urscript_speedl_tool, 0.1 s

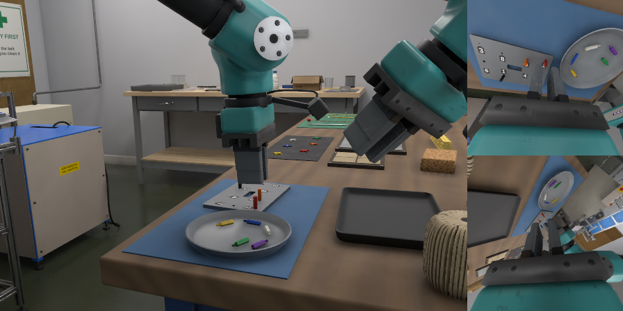R 146 87 447, -60 74 30, -78 -45 -43, 14. L 25 162 592, 5 100 -1, -36 1 -93, 13. Camera 224, 0 22 98, 100 2 0

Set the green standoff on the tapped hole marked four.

speedl(in_tool([-0.021, 0.043, 0.074, 0.02, 0.39, -1.06]), a=5) # right
rq_move(218) # right
speedl(in_tool([-0.042, -0.009, -0.043, 0.02, 0.56, -1.26]), a=5) # left
rq_move(195) # left
